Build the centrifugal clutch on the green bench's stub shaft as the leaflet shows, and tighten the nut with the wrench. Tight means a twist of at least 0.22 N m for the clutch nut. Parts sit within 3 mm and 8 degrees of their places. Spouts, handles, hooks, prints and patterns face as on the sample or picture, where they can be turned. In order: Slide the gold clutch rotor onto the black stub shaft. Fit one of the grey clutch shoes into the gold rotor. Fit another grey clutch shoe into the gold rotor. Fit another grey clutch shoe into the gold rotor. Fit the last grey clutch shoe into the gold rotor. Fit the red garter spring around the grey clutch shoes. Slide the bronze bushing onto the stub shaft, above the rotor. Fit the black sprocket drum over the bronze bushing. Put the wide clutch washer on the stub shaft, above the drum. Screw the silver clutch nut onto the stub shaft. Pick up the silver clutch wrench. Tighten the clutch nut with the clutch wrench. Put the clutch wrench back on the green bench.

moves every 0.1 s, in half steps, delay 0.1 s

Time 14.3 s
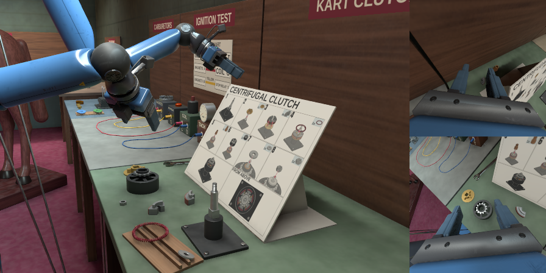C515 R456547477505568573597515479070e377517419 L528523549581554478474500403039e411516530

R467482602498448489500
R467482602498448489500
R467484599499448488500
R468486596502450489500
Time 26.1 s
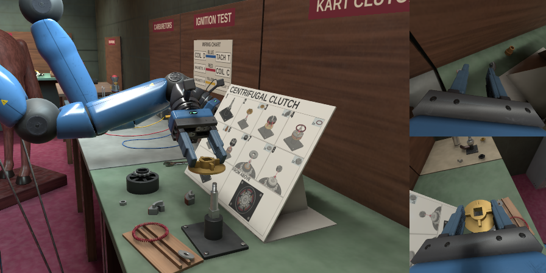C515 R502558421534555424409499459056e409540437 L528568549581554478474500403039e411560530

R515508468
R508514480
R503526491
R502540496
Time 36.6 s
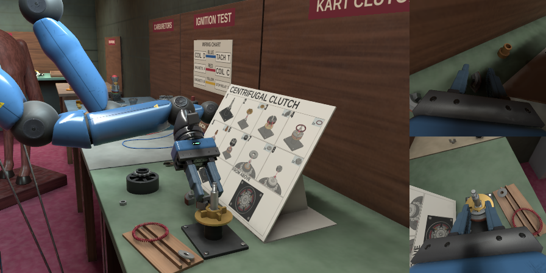C515 R502576422532562429409500459033e408542435 L548587526578557475469500405039e424555525

hold
R500500500
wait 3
R500500500500500500540
R500500500500500500540
R500500500500500500540
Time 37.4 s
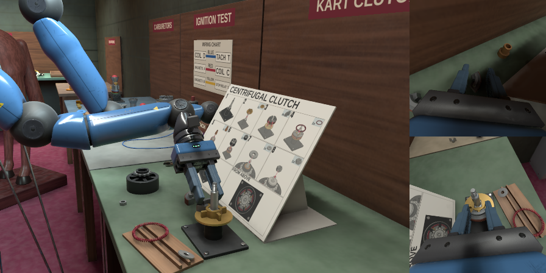C515 R502577422532562429409500459033e408542435 L548587526578557475469500405039e424555525

R500500500500500500540
R500500500500500500540
R498500501500500500530
hold
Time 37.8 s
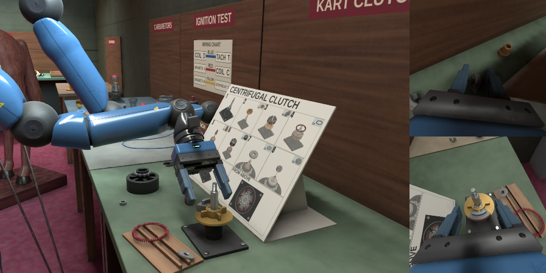C515 R502577422532562429409500459073e408542435 L548587526578557475469500405039e424555525

hold
hold
hold
hold
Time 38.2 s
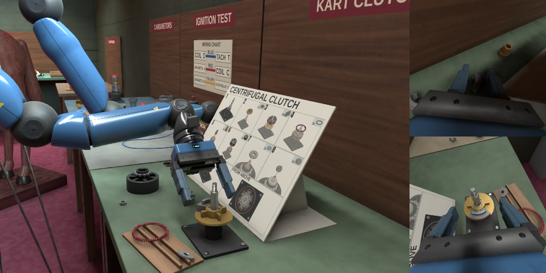C515 R502577422532562429409500459090e408542435 L548587526578557475469500405039e424555525

R499488498 L499506498
R499472498 L499518498500498500500
R492450491500498500500 L500524500
R483430482499496498500 L500524500
R472424468497494499500 L500518500
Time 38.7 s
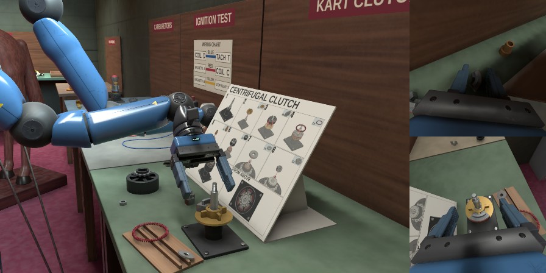C515 R501569421533562429409500457090e406544434 L548591526578557475470500405039e424555525

R459426457497494499500 L499516498
R450430447497496499500
R447436442497496499500 L499502498
R444442439497494499500
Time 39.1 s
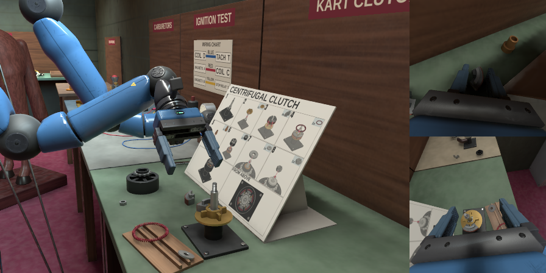C515 R491553411537561430411500453090e399550429 L548594525578557475470500405039e424555525

R442444435496494498500
R442446435496496498500
R444446434497496499500
R446446430497496499500
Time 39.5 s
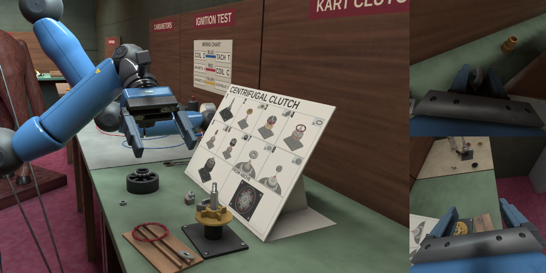C515 R479541397541559431414501449090e392555422 L548594525578557475470500405039e424555525

R449448431496494498500
R452448429494494499500
R456444426496494498500
R459444424496494498500
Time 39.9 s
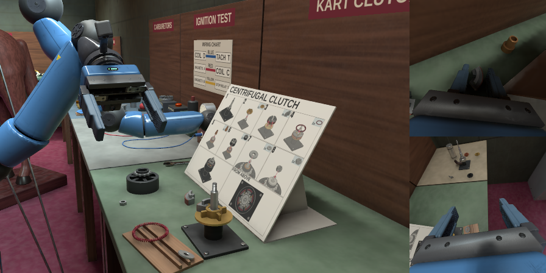C515 R468529382545557431417500445090e390557416 L548594525578557475470500405039e424555525

R464446425496492498500
R470456433497492499500
R479468447497494499500
R488482467
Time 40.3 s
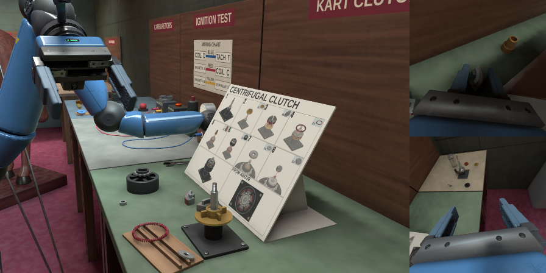C515 R461519366550555433420500440090e392556408 L548594525578557475470500405039e424555525

R495492489
R499498498
hold
hold
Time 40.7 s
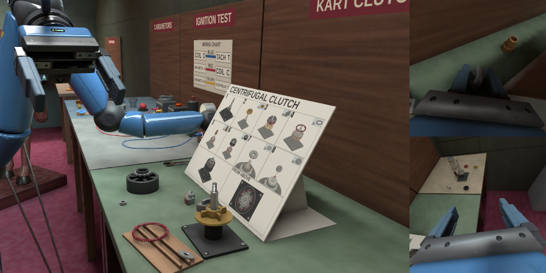C515 R460517363551555433420500439090e392555408 L548594525578557475470500405039e424555524

hold
hold
R500502500
hold
hold
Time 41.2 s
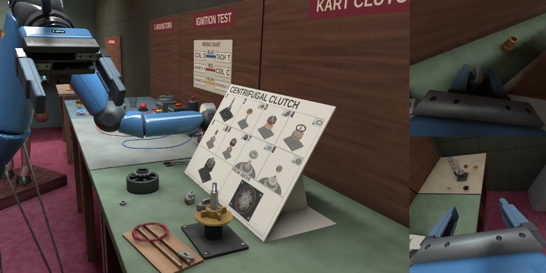C515 R460517363551555433420500440090e392556408 L548594525578557475470500405039e424555524

L500500500498500501483
hold
hold
hold
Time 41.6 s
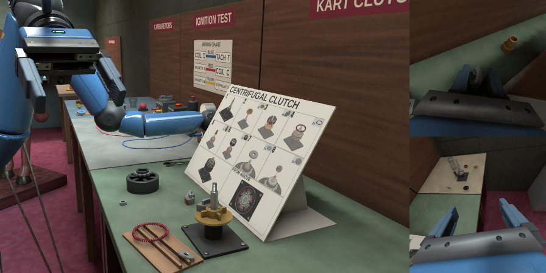C515 R460517363551555433420500440090e392556408 L548594525578557475470500405026e424555525

L498498501
L499488503
L499474503502502499495
L492462513504510502500
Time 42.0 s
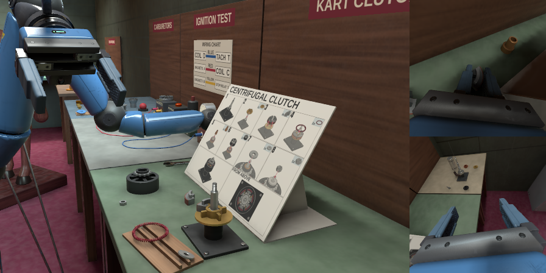C515 R460517363551555433420500440090e392556408 L548592526578557475469500405025e424555525

L482456527506520508500
L466454542512532514500
L446460556517542518500
L425468560522546519500
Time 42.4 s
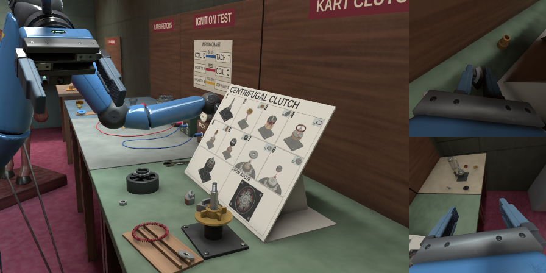C515 R460517363551555433420500440090e392556408 L541583534565567464449504414025e427553531

L409474558527546518500
L400484552531548518500
L398492549534548515500
L399500543538550513500
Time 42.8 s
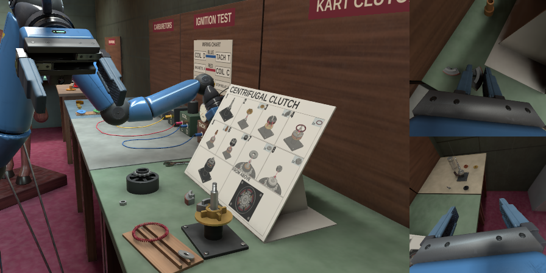C515 R460517363551555433420500440090e392556408 L520579546543582462422513439025e425553536

L406506536541552511500
L417510524544552509500
L428510512547552505500
L436508497547554502500
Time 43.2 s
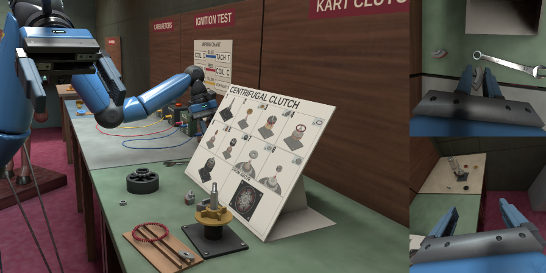C515 R460517363551555433420500440090e392556408 L502581552526594479405522479025e419556533

L442506486545556499500
L445502472543558495500
L444496460539560493500
L444492449532562493500
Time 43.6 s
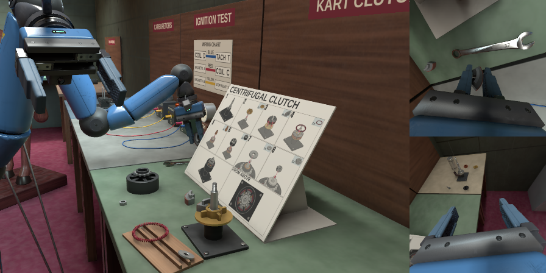C515 R460517363551555433420500440090e392556408 L489581546525597499407524529025e408562525

L444488439526564492500
L448486429522566493500
L455486422518566495500
L469488415517566496500
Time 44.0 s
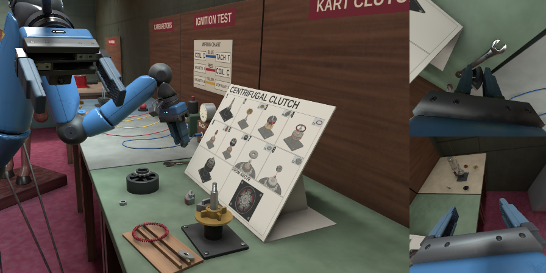C515 R460517363551555433420500440090e392556408 L478578531531595503435519573025e393565518

L482488409514568496500
L499490405511568498500
L514492399509568499500
L528496397508566497500
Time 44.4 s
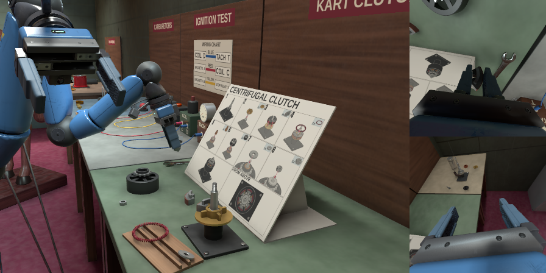C515 R460517363551555433420500440090e392556408 L477576510533594496480511597025e392565516

L538496398508568497500
L545496398507568500500
L548498398508566502500
L549498400510568501500
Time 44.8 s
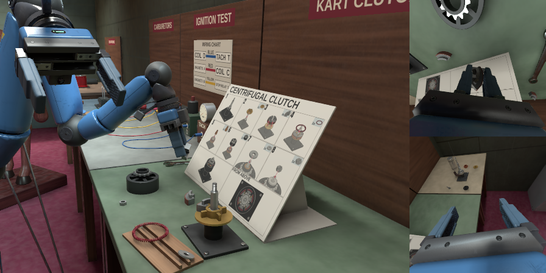C515 R460517363551555433420500440090e392556408 L486576488528595486531505595025e404563511

L548498403510568501500
L545500410510566501500
L540502416511566502500
L533506423514568503500
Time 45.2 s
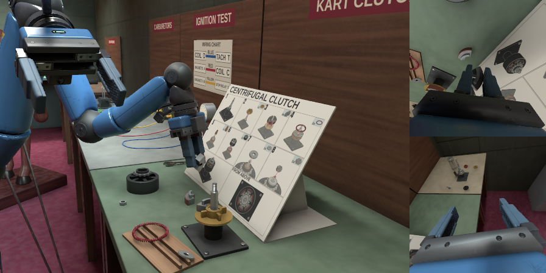C515 R460517363551555433420500440090e392556408 L495577468519597483574498568025e418557503

L525508430517568503500
L518510440519566504500
L510512450523566502500
L506512462526566499500
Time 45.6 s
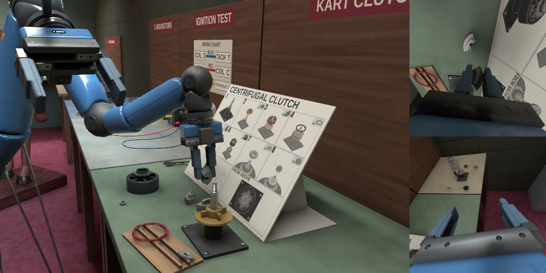C515 R460517363551555433420500440090e392556408 L499579455509599491597494522025e428550493

L503510472527564497500
L496506479528562496500
L490502485532562493500
L486498490535560488500
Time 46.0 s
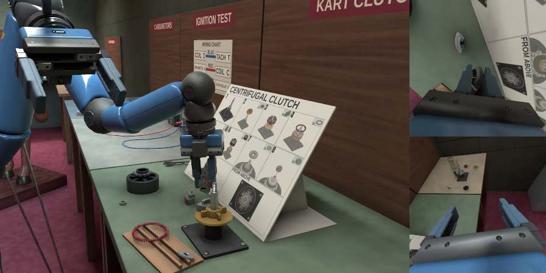C515 R460517363551555433420500440090e392556408 L499581450511599509596491472025e428547486

L480496492538558484500
L477496491540554481500
L479498490542550477500
L484500491528534481500
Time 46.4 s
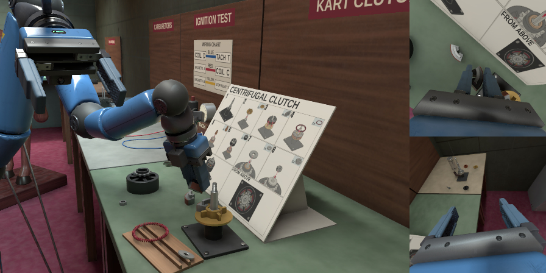C515 R460517363551555433420500440090e392556408 L495581447533590529574494433025e419551482

L494498494512514492500
L500500500
hold
hold
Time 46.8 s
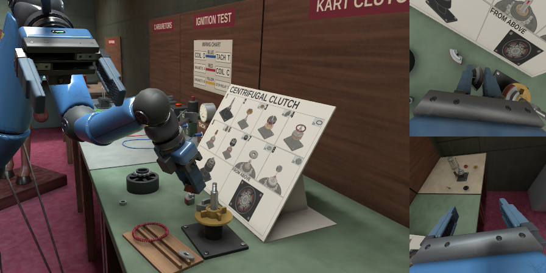C515 R460517363551555433420500440090e392556408 L494581447538587532570496428025e416552482

hold
L491508494517516482500
L483518489533532466500
L481526489537534461500
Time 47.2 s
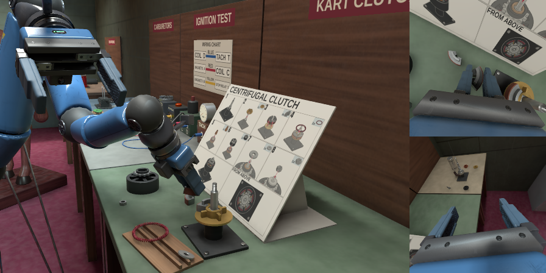C515 R460517363551555433420500440090e392556408 L493583446552577537560497420025e410555483

L483530492532528464500
L488534496521518474500
L494532499510510486500
L500524500504504495500
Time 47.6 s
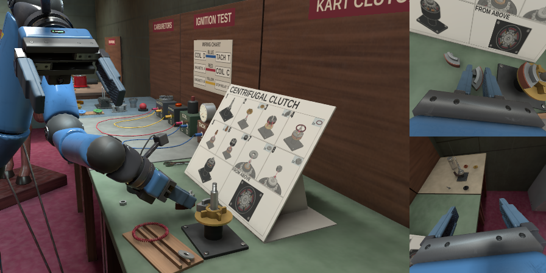C515 R460517363551555433420500440090e392555408 L490590445572558539548500412025e402559487

L500516500
L500512500
L500510500
hold
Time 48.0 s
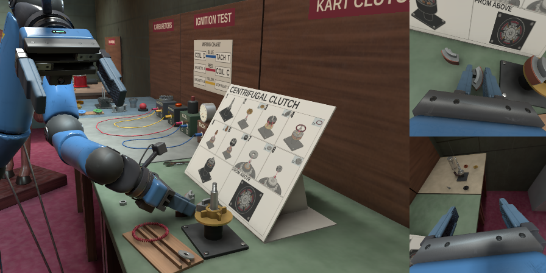C515 R460517363551555433420500440090e392556408 L490594445572557539547500412025e402559487

L498500501
hold
hold
L499500498500500500520
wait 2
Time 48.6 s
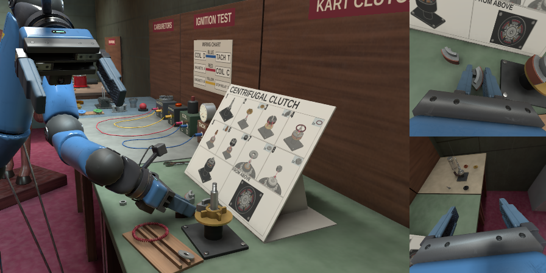C515 R460517363551555433420500440090e392556408 L490594445572558539547500412027e402559487

hold
L501496502
L501484502
L499470503500502500500
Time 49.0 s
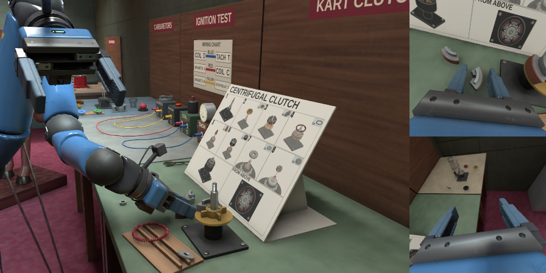C515 R460517363551555433420500440090e392556408 L490593445572558539547500412045e402559487

L500454514501512497500
L503448529501524497500
L506462556501542497500
L508478577502554496500
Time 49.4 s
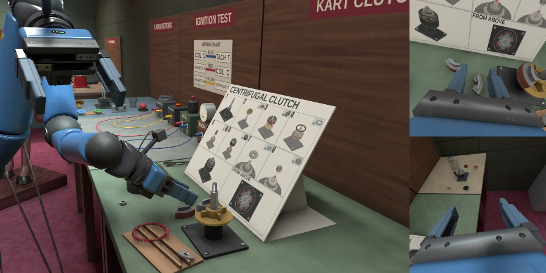C515 R460518363551555433420500440090e392556408 L491584449577557528535500406045e396563499

L505492572501550494500
L502502554499538496500
L502504528501522497500
L500502507
